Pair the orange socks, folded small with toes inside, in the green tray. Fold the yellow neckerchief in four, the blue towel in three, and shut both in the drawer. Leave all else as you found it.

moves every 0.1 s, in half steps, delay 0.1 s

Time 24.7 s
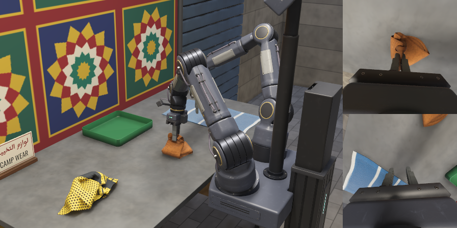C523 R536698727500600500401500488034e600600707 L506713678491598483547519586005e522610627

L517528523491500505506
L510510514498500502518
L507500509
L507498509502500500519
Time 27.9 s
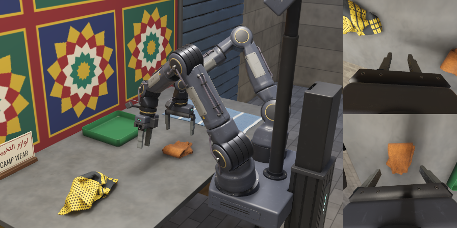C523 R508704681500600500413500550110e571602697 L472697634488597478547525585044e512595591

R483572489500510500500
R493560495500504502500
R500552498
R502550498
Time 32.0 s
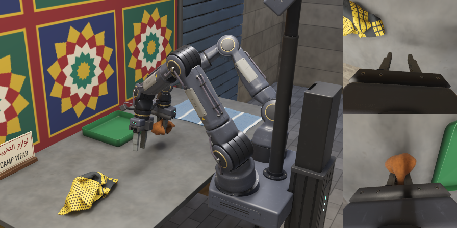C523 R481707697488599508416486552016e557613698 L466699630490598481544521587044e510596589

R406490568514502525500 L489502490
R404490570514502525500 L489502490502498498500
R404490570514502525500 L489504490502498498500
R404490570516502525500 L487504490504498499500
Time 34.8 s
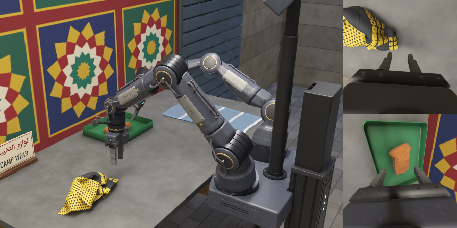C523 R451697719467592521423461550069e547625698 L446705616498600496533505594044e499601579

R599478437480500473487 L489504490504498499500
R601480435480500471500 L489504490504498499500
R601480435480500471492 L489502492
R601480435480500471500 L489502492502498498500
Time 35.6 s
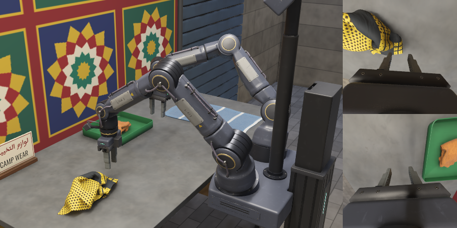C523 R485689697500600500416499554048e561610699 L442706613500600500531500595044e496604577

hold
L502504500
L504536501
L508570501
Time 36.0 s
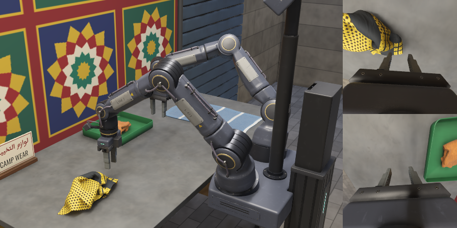C523 R485689697500600500416500554048e561610699 L442709613500600500531500595044e495605578

L508586501
L506578499
L504558499
L504536499
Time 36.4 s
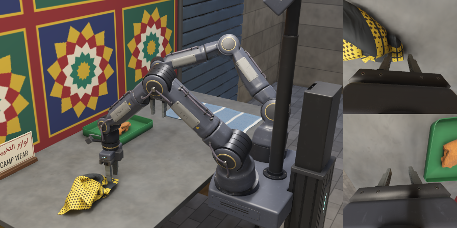C523 R485689697500600500416500554048e561610699 L443725613500600499531501595044e489611582

L502516500502500500500
hold
hold
hold
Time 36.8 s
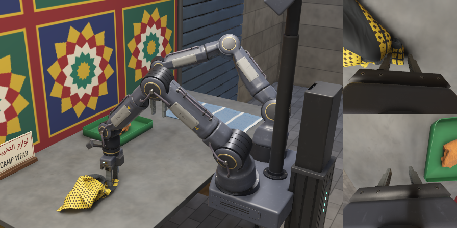C523 R485689697500600500416500554048e561610699 L442726613499600499530501595044e489612583

L503506496502500498492
L501504494502500498480
L500504490
L500504488502500498468
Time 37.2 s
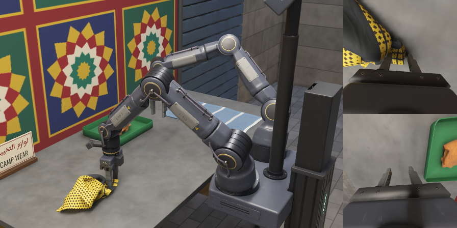C523 R485690698500600500416500554048e561610699 L442726612499600499530501595033e489612582

L502504488
L502504490502502498491
L502504488500502498493
L500504486500500498493
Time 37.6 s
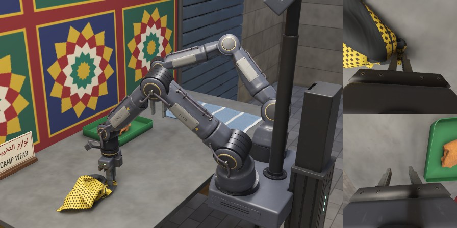C523 R485689698500600500416500554048e561610699 L441726610499600500531500595010e489612580

L500504490500498498494
L501504494500500498495
L503504496500500500495
L503502496500500500495
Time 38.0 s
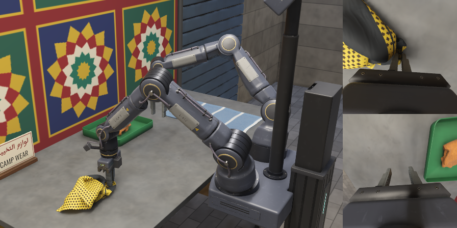C523 R485689697500600500416500554048e561610699 L441726609499600500531500595009e489612580

L503502496498500500495
L503500496
L503500496
hold
hold
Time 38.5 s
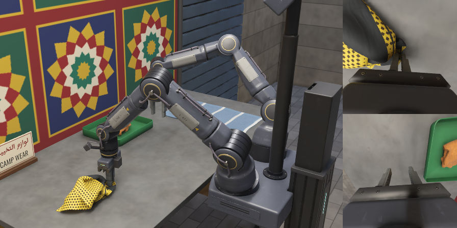C523 R485689697500600500416500554048e561610699 L441726609499600500531500595008e489612580

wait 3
R539496522500514500500 L516452513497508506500
R576494546500530500500 L528402529496516512500
R598490560500536502500 L536372540494520515500
R594492556500536502497 L534376538492520515500
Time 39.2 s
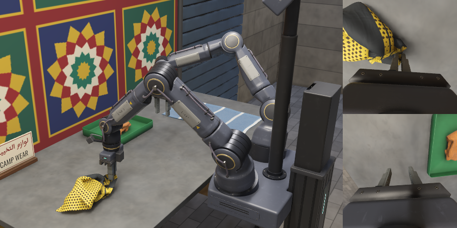C523 R495689704500600500424500565048e572604701 L444713613494600498538504592007e499601579

R590494557500536500497 L531380537494520515500e564454482
R590492555500536498500 L531380537494520513500e558464477
R590492555500536498500 L531380537494520513500e554470480
R589492555500534500500 L532380540494520515500e547474483
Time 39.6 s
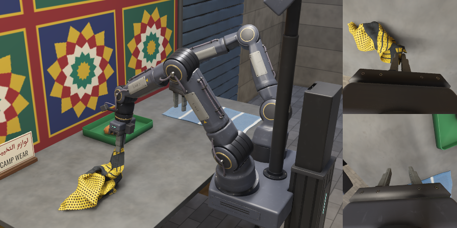C523 R514687716500600500444500583046e588598702 L451687621483598495550513585007e513593574

R583494552500534500500 L534384542494520515500
R578494545500534500500 L539386547494520515500
R563496534500530498500 L544396552496518514500
R550496528500528498500 L549400559498518514500
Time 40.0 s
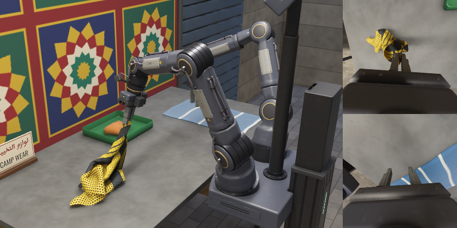C523 R531686726499600500467500594045e598595700 L458663630471596494560523576007e521589572

R539496520500528500500 L556406568499518516500
R530496513500526500500 L563412575500518514500
R525498508500524500500 L567416577500518514500
R519500507500522500500 L565420577502518514500
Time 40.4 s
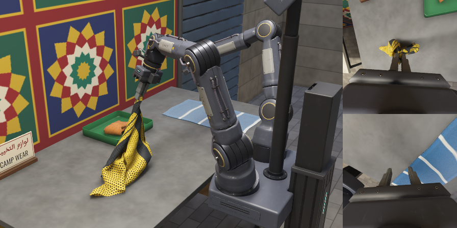C523 R539686731500600500488500599045e602594698 L472641647459591499568531567007e525587575

R519500505500522500500 L567420577502516514500
R520498503500524500500 L567418577502516514500
R519498505500524500500 L567420577502518514500
R517498505502524500500 L567418577502518514500
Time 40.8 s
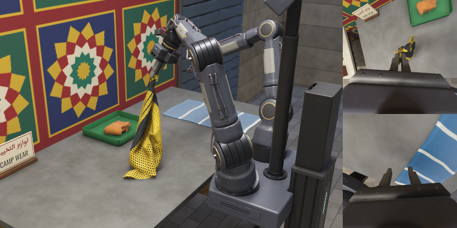C523 R542686732500600500503500600045e604593697 L484626662451587504571537560007e529587585

R517498505502522500500 L565420575502518514500
R516498501500522500500 L558428568502516514500
R506500489500522500500 L528460529500512510500
R492500474500520498500 L490498486501508506500
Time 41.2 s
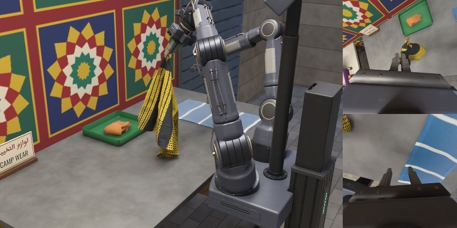C523 R546686733499600500519500598045e606592696 L497611678444582512574544551007e534588596

R478498458500518498500 L452532444
R471498451500518500500 L434554421
R471500451500518500500 L429562412500500500500
R471502451500518500500 L427566409
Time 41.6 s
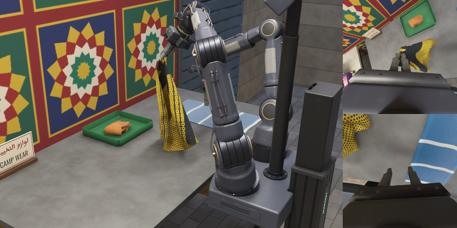C523 R541686725500600500533500594045e603592694 L487619666443581513575545549007e530586579

R471502451500516500500 L429562412
R469500451500516500500 L429562412
R467500450500516500500 L431564410
R466502448500516502500 L432566408498500498500
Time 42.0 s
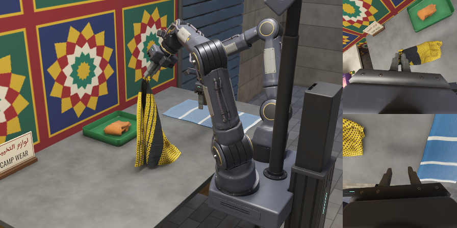C523 R534687715501600500545499590045e600591693 L471633648443581513575545549007e530586564

R464504444500512502500 L438566409499500496500
R459504439500510500500 L442568408497498493500
R452506434500508500500 L448572405495498491500
R448508431500506500500 L455572404494500489500
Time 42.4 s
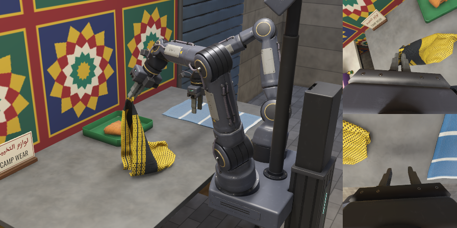C523 R525688701500600501553499585045e593592692 L457649626447584511577542548007e531587555

R443508424 L459576400492500487500
R442510420 L463578401492498485500
R440510422 L467578402493498483500
R438510419e435518486 L467578400493498483500
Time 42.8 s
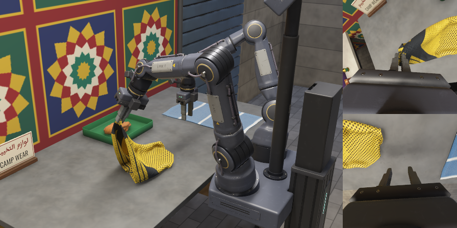C523 R514690687501600501554499584045e580594689 L449664608455589507580537547007e531587554

R438510421 L467576402492498485500
R440510422 L467578400490498484500
R440510422 L467576402490498484500
R440510420 L467578400491498482500
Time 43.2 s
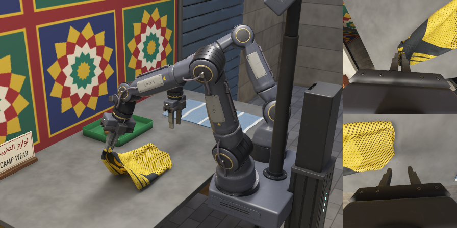C523 R500692670501600501554499584045e566598684 L442681586466594501584529546007e523589557

R440510422 L467576402493498483500
R440510422 L467574402492500485500
R442510422 L467574404490500484500
R445510426 L470570408492498485500
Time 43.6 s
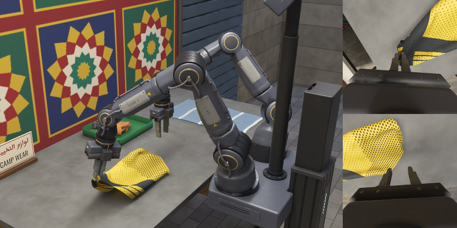C523 R487695653501600501554499584045e553605674 L434698565479598495587521545007e508596559

R467506454 L483544443495498491500
R488500484 L495514479
R504496503
hold
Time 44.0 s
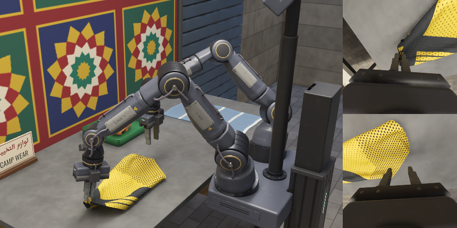C523 R480696645501600501554499584045e549608670 L431706555485599493588517545006e502600559

L502498500
hold
hold
R502498502
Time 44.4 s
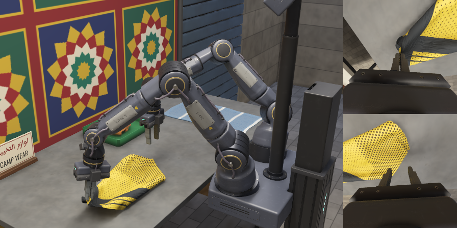C523 R480696645500600500554499584045e549608670 L431706555485599492587517545003e502600559

hold
hold
hold
hold
R504538501500498502500
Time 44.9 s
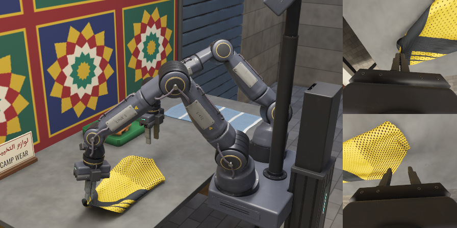C523 R480696645500600500554499584045e549608670 L431706555484598492587517545003e502600559

R504576499500496502500
R504596499500494500500
R503590496500494500500
R505586497500494502500e467542503
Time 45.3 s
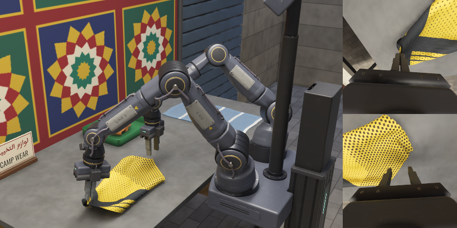C523 R481716644500600501550499586045e543614669 L431706555484598492587517545003e502600559

R505580497500494502500e469542505
R502558498e476532500
R502536500e484520497
R502514500e494510499
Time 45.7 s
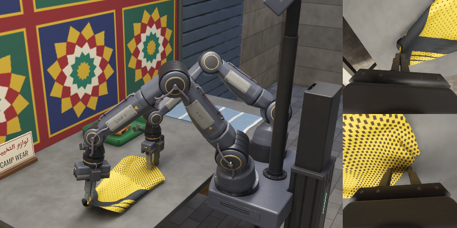C523 R481727644500600500548500587044e538620670 L431706555484598492587517545003e502600559

Re498504500
hold
hold
R502506498498500500490
R501506494498500500490
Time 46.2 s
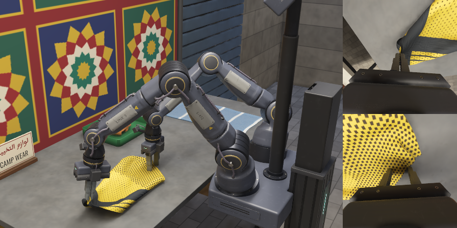C523 R481727644499600500549500587045e538621670 L431706555484598492587517545003e502600559

R497506491500500500490
R498506488
R498506488498500500490
R498506488498500500490
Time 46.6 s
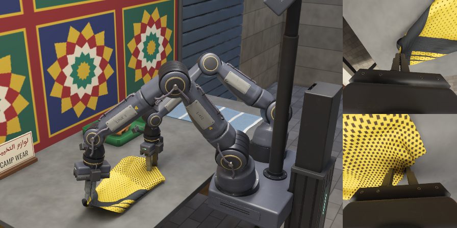C523 R479727642499600500549500587035e537621669 L431706555484598492587517545003e502600559

R496506487500500500490
R498506488500500500490
R501506492500500500490
R503506496498500500490
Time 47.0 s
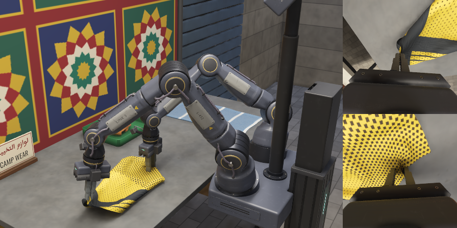C523 R478727640499600500549500587025e537622667 L431706555484598492587517545003e502600559

R502506498498498498490
R502504498
R504504499500500500492
R504502499500500500492
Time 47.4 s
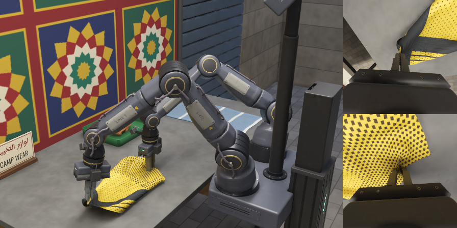C523 R478727640500600500548500587015e536622667 L431706555484598492587517545003e502600559

R504502499500500500493
hold
hold
hold
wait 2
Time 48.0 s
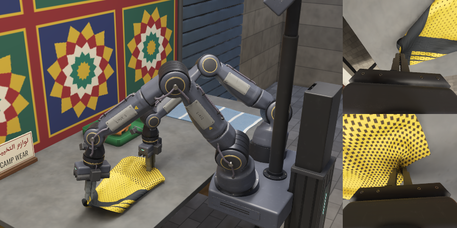C523 R478727640499600500549500587008e536622667 L431706555484598492587517545003e502600559

R504502501500500500495
hold
hold
R512462528500502500500 L502474525502500498500
R521420558502502502500 L502450549505502497500
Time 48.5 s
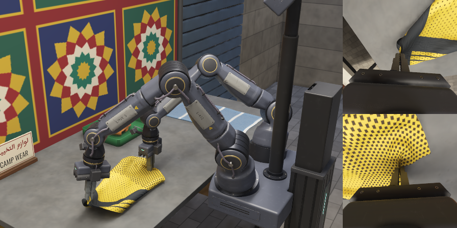C523 R479724642499600500549500587002e538620668 L431704557485599493588516545003e503600559

R525396571503504507500 L504436561507502497500
R525396569503504505500 L505438559507500497500
R523398569503504505500 L503438557509500495500
R521398570503504505500 L503438559509500495500
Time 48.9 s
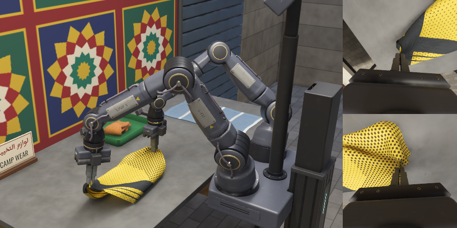C523 R483703657495600502551501586002e552606677 L431691570488599498588512546003e507597560

R523400571503504505500 L504440561507500497500
R523404571503504505500 L504440561507500497500
R522406576505502505500 L504438565508500499500
R522410580505502507500 L505436570508500501500
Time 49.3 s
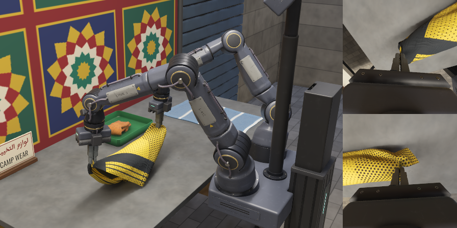C523 R487685670492600504553501585002e566598682 L431680581490599503589508546003e510595562

R521414586507502509500 L508434576507500505500
R520420590508502511500 L511436581509500508500
R519424598508502511500 L512432589510500512500
R520428604510502514500 L513432593510500514500
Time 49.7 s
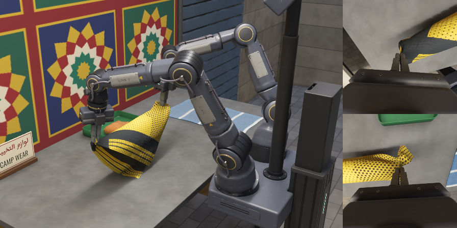C523 R491665691484598510554501584002e578593686 L433665600484598510588509547003e513593564

R519430606510500514500 L513430595510502514500
R518434602510500514500 L512434591508500513500
R519442594508500511500 L515444585508500513500
R522462576507500509500 L519464572507500509500
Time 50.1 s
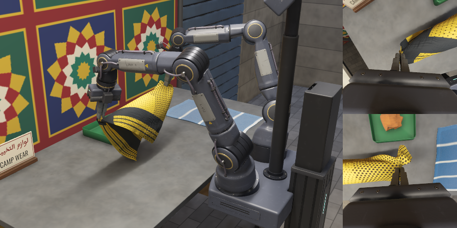C523 R495652712475595516554501584002e587592690 L435652620475595516587515547003e516591567

R531510537502500502500 L527510533502500502500
R541558498497502493500 L539556494495500493500
R553584470494502489500 L552584468492500489500
R563586459494500487500 L559588459492500487500
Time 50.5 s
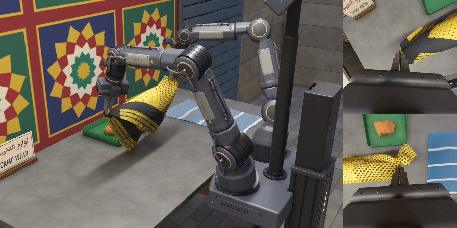C523 R503660715477596515554500584002e592591690 L443660622478596514587514547003e518590567

R570586454492500487500 L568586454492500487500
R572588453490500486500 L573588451492500487500
R572588453490500486500 L575586451492500487500
R572586455492500487500 L572584453492500487500
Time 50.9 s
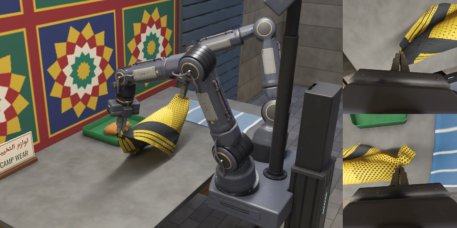C523 R516677707485598509554500584002e597590690 L455677613486599509588508546003e521589562

R572584455494500489500 L570578454492500489500
R572582453494500489500 L568574454493502491500
R572576455493500491500 L565562458495502493500
R570574456495500493500 L563552459
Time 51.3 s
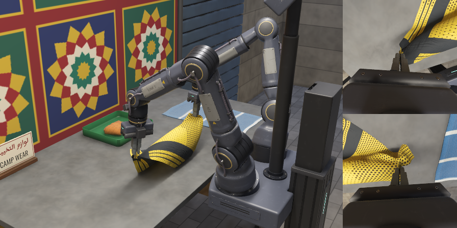C523 R532697696494600504554500584002e598590690 L472695603494600504589504545003e523589560

R570572456497500493500 L563546459
R570572454497500495500 L561544459
R572574455497500495500e476508510 L561542459
R567570458497500495510 L559540463
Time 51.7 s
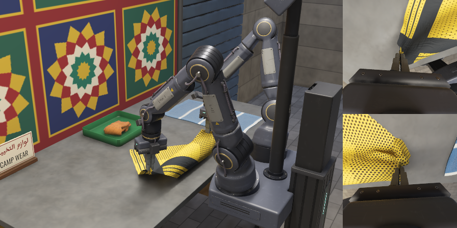C523 R545711688497600501554500584002e594591691 L483704596494600504589503546003e526588556

R551552470497500495508 L545530473
R533528483498500498524 L527518482
R519510497 L513506492
R512500504500500500528
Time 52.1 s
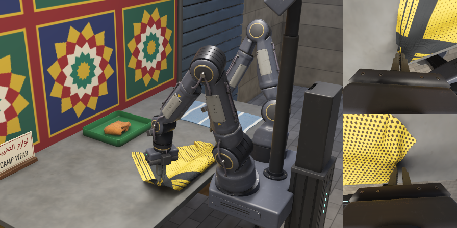C523 R555720682500600500554500584011e590592692 L491709591494600504589503545003e527588555

R503494507 L502498498
R495486505
R469458501
R444432495
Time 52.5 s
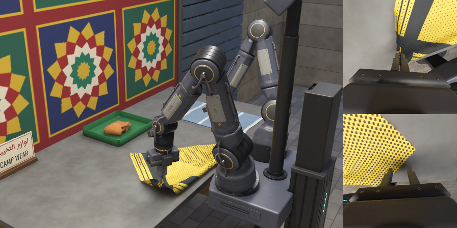C523 R554718684500600500555500584040e593591691 L491709590494600504589503545003e527588555

R429428489500496500500
R421438485500490500500
R414458482500482500500
R408476479500476500500
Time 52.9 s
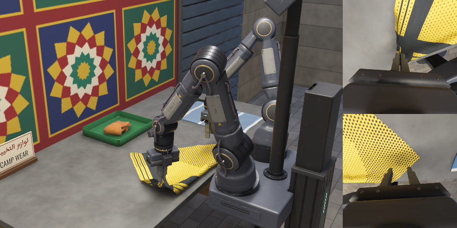C523 R538704681500600500550500586040e592591690 L491709590494600504589503545003e527588555

R403492476500470500500
R395498473500466502500
R395502473500466502500
R397504473500466502503
